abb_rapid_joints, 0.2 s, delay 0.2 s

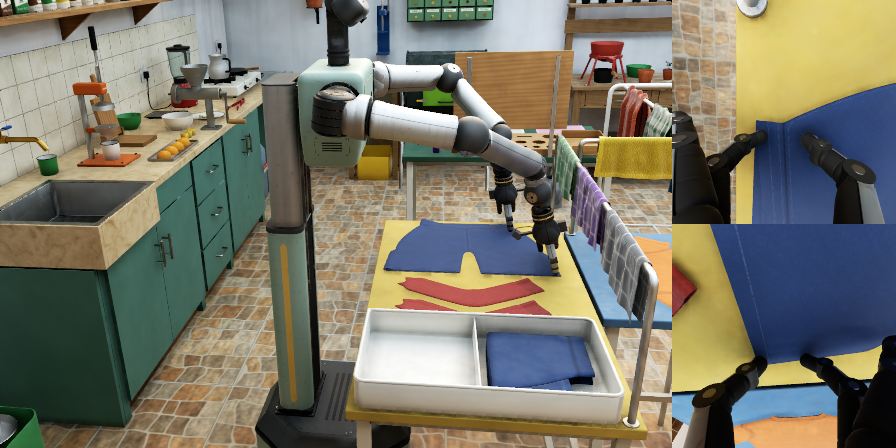R joints 83 4 -120 55 -52 -2 57, 686 -65 22, 27 -1 -96, 1 100 0, 37, tips 0 -28 145, 23 103 129, 0 26 146, -23 103 129. L joints 89 36 -125 87 -49 -7 -129, 589 257 20, 17 0 -99, 0 -100 0, 37, tips 0 29 145, 23 -101 131, 0 -27 146, -23 -101 131. Torso joints 796. Base. Camera 342 -1854 869, -15 91 -37, 99 15 -4
T_ROB_R: MoveAbsJ [83.0,4.2,-119.9,54.7,-52.1,-2.2,56.6], vmax, fine, tool0;
T_ROB_R: g_MoveTo 36.9;
T_ROB_R: Set_thumb [0.0,-28.5,144.9];
T_ROB_R: Set_index [23.0,102.5,129.1];
T_ROB_R: Set_middle [0.0,26.1,146.5];
T_ROB_R: Set_ring [-23.0,102.6,129.0];
T_ROB_L: MoveAbsJ [89.3,35.9,-124.6,86.6,-48.9,-6.7,-128.8], vmax, fine, tool0;
T_ROB_L: g_MoveTo 37.4;
T_ROB_L: Set_thumb [0.0,28.6,144.9];
T_ROB_L: Set_index [23.0,-100.7,130.9];
T_ROB_L: Set_middle [0.0,-26.5,146.5];
T_ROB_L: Set_ring [-23.0,-100.7,130.9];
Set_torso [796.1];
Set_base [0.0,0.0,0.0];

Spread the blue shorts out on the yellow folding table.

T_ROB_R: MoveAbsJ [82.4,4.0,-120.0,54.0,-51.7,-2.3,56.4], vmax, fine, tool0;
T_ROB_R: g_MoveTo 36.6;
T_ROB_R: Set_thumb [0.0,-28.6,144.8];
T_ROB_R: Set_index [23.0,102.7,129.2];
T_ROB_R: Set_middle [0.0,26.5,146.6];
T_ROB_R: Set_ring [-23.0,102.8,129.2];
T_ROB_L: MoveAbsJ [89.3,35.8,-124.6,86.5,-48.8,-6.7,-128.8], vmax, fine, tool0;
T_ROB_L: g_MoveTo 37.3;
T_ROB_L: Set_thumb [0.0,28.7,144.8];
T_ROB_L: Set_index [23.0,-103.2,128.4];
T_ROB_L: Set_middle [0.0,-26.6,146.3];
T_ROB_L: Set_ring [-23.0,-103.3,128.4];
